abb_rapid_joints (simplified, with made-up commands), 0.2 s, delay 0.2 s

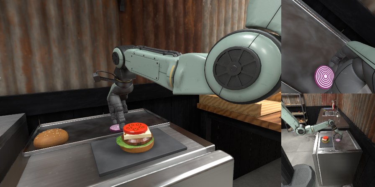R joints -8 21 82 -7 -76 14, 690 77 31, -14 1 -99, 98 -11 -14, 56, tips 19 4 149, 19 107 150, 8 52 89, -13 48 80. Torso joints 733. Camera 140 284 240, 86 -49 -16, -50 -86 -4
MoveAbsJ [-7.5,21.4,82.2,-7.0,-75.7,13.7], v10, fine, tool0;
g_MoveTo 56.3;
Set_thumb [18.9,4.4,148.9];
Set_index [19.2,107.3,150.1];
Set_middle [8.2,52.3,89.0];
Set_ring [-13.4,48.4,79.7];
Set_torso [732.6];

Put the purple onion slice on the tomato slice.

MoveAbsJ [-8.2,17.6,87.8,-7.3,-77.5,14.2], v150, fine, tool0;
g_MoveTo 55.5;
Set_thumb [18.9,5.4,148.9];
Set_index [19.2,106.6,150.1];
Set_middle [8.2,52.3,89.1];
Set_ring [-13.4,48.0,79.7];
